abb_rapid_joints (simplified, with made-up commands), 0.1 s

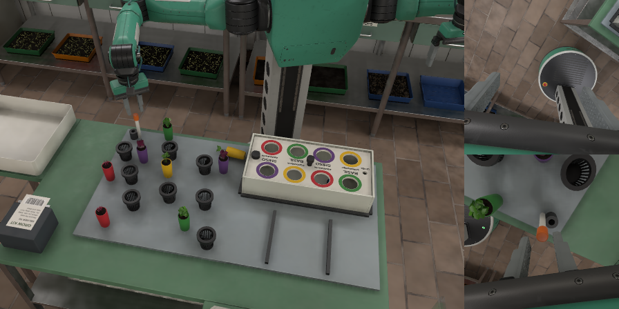R joints 103 122 -98 119 -94 96 -19, 250 -639 145, 0 1 -100, 28 -96 -1, 31. L joints 108 71 -77 126 -66 110 -119, 398 330 339, 0 0 -100, 0 -100 0, 110. Torso joints 661. Base. Camera 1403 -512 1110, -68 12 -73, 17 99 1
T_ROB_R: MoveAbsJ [103.1,121.8,-97.6,118.5,-93.8,96.2,-19.0], v10, fine, tool0;
T_ROB_R: g_MoveTo 30.7;
T_ROB_L: MoveAbsJ [108.1,70.9,-76.6,126.4,-66.1,110.3,-119.4], v10, fine, tool0;
T_ROB_L: g_MoveTo 110.0;
Set_torso [660.8];
Set_base [0.0,0.0,0.0];

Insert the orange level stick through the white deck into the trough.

T_ROB_R: MoveAbsJ [102.4,122.1,-99.4,118.5,-94.7,93.9,-19.2], v80, fine, tool0;
Set_base [-0.1,0.1,0.0];
